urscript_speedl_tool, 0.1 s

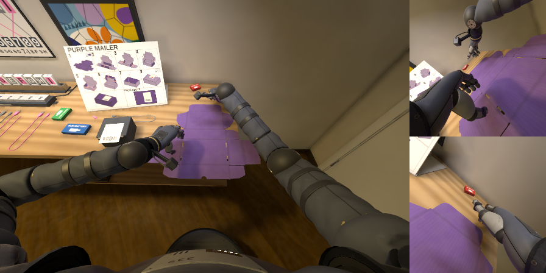R 45 520 607, -3 99 17, -11 -17 98, 0, tips 64 95 80, 23 80 105, 5 84 111, -14 78 105, -39 115 91. L -111 500 354, 13 94 30, -38 33 -86, 50, tips 15 -14 124, 21 -79 125, 4 -79 125, -12 -80 122, -27 -81 109. Base. Head 0 52. Camera 1362, 0 79 62, 100 0 0

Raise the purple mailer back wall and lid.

speedl(in_tool([0.102, 0.098, 0.066, 0.11, -0.07, 0.31]), a=5) # right
rq_move(255) # right
set_thumb([0.000, 0.000, 0.000]) # right
set_index([0.000, 0.000, 0.000]) # right
set_middle([0.000, 0.000, 0.000]) # right
set_ring([0.000, 0.000, 0.000]) # right
set_little([-0.003, 0.012, -0.010]) # right
speedl(in_tool([0.061, 0.160, -0.028, 0.07, 0.00, -0.05]), a=5) # left
rq_move(121) # left
set_thumb([0.000, 0.000, 0.000]) # left
set_index([0.000, 0.000, 0.000]) # left
set_middle([0.000, 0.000, 0.000]) # left
set_ring([0.000, 0.000, 0.000]) # left
set_little([0.000, 0.000, 0.000]) # left
set_base([0.000, 0.000, 0.00])
set_head([0.00, 0.00])
